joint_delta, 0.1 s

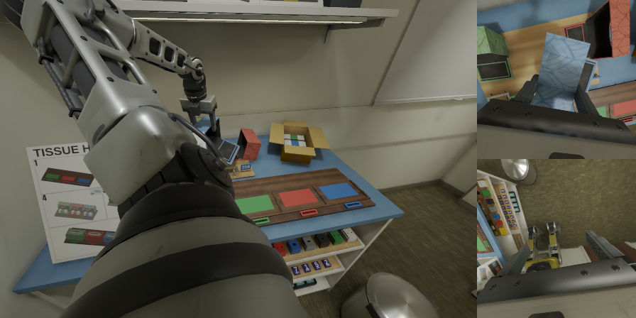R joints 159 43 -122 98 -41 105 -133, 338 -221 429, 0 0 -100, 0 -100 0, 110. L joints 36 137 -74 93 -55 53 13, 131 688 205, 12 21 -97, 85 -53 -1, 65. Torso joints 366. Base. Head 72 35. Camera 68 84 475, 26 77 -58, 95 -31 0

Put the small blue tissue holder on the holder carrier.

R500501500500500500500500 L485514550567492493509490 B500500500
